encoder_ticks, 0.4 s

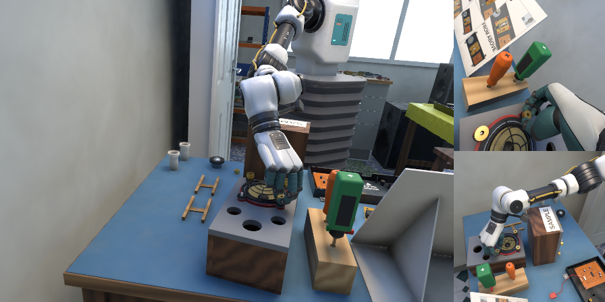R joints 37 41 52 48 -62 -28, 537 -578 138, 0 0 -100, 100 2 0, 8, tips 15 36 123, 24 60 124, 6 59 123, -10 40 64, -21 39 58. Torso joints 440. Base. Camera 987 -962 456, -82 45 -36, 46 89 7
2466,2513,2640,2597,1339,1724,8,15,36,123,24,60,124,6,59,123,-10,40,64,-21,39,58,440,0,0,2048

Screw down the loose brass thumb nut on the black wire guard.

2389,2450,2757,2251,1352,2281,0,20,74,101,19,38,114,5,43,115,-10,41,59,-21,41,54,440,0,0,2048
